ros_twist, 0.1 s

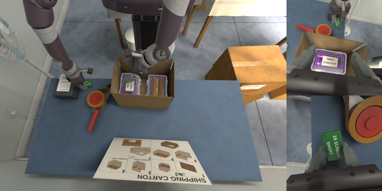R 412 -360 85, 1 -1 -100, 93 37 1, 44. L 413 -78 271, 1 -69 -72, -100 -2 0, 92. Base. Camera 728 36 825, -34 -4 -94, -7 100 -2

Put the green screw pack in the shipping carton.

right_twist: {linear: {x: 0.000, y: 0.000, z: 0.000}, angular: {x: 0.00, y: 0.00, z: 0.00}}
right_gripper: {position: 0.040}
left_twist: {linear: {x: 0.000, y: 0.000, z: 0.000}, angular: {x: 0.00, y: 0.00, z: 0.00}}
left_gripper: {position: 0.092}
cmd_vel: {linear: {x: 0.000, y: 0.000}, angular: {z: 0.00}}
